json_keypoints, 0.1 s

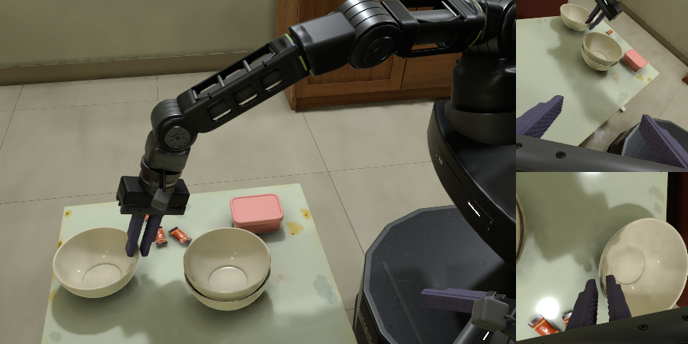R 755 -39 61, 34 7 -94, 92 20 34, 15. L 405 304 211, 36 -69 -63, -79 -59 19, 110. Camera 659 659 775, -14 -77 -62, -99 17 1
{"right": {"points": [714.6, -47.7, 173.9, 738.9, -42.7, 55.2, 770.7, -35.6, 67.1]}, "left": {"points": [361.9, 386.2, 286.6, 354.0, 265.6, 223.2, 456.2, 342.1, 198.4]}}

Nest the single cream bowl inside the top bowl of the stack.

{"right": {"points": [714.7, -47.6, 174.4, 745.8, -41.1, 58.3, 764.2, -37.0, 65.2]}, "left": {"points": [361.8, 386.2, 286.6, 354.1, 265.7, 223.0, 456.3, 342.2, 198.4]}}
